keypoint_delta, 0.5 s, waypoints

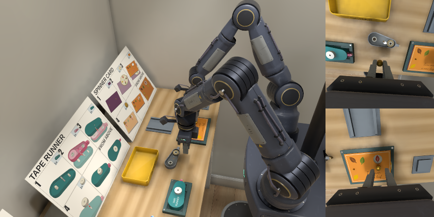R 109 896 1029, 0 100 0, 25 0 97, 30. L 50 869 801, 0 100 0, 25 0 97, 17. Base. Camera 955, -3 63 77, 100 5 0

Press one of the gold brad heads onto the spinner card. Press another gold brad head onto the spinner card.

R547434604484500441514500557 L534524627495500485503500517 B500500500
